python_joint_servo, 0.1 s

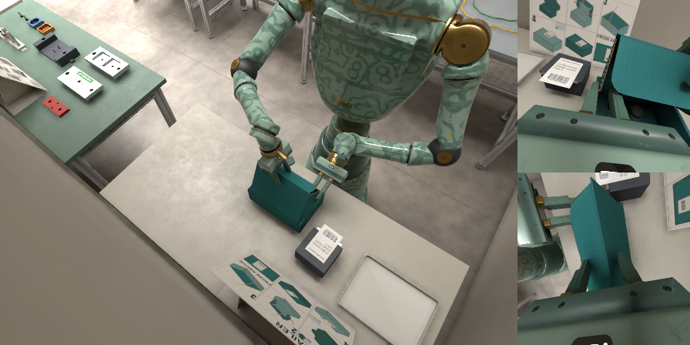R joints 56 19 -62 86 95 -102 -2, 473 -39 1007, 1 30 -96, 100 -2 1, 49. L joints 27 25 -80 101 -18 -85 118, 445 76 946, 94 -2 -34, -2 -100 2, 20. Torso joints 467. Base. Camera 882 246 1919, -36 -34 -87, -59 81 -8
right.servo_j([0.970, 0.339, -1.082, 1.500, 1.661, -1.781, -0.031])
right.gripper.move(0.049)
left.servo_j([0.469, 0.440, -1.391, 1.767, -0.321, -1.487, 2.060])
left.gripper.move(0.020)
torso.move(0.467)
base.move(0.000, 0.000, 0.000)

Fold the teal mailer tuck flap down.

right.servo_j([0.957, 0.337, -1.081, 1.489, 1.637, -1.763, -0.050])
left.servo_j([0.471, 0.443, -1.394, 1.766, -0.326, -1.482, 2.062])
left.gripper.move(0.023)
